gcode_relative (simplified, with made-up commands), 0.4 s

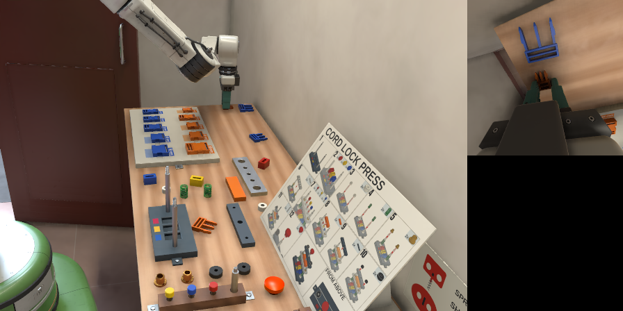R 837 216 22, 1 2 -100, -39 -92 -2, 27. Base. Camera 53 -1234 681, 44 76 -47, 88 -47 6

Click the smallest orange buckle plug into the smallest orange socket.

G91 G1 X0.3 Y-0.6 Z2.7 A0.0 B0.0 C0.0 S17.2
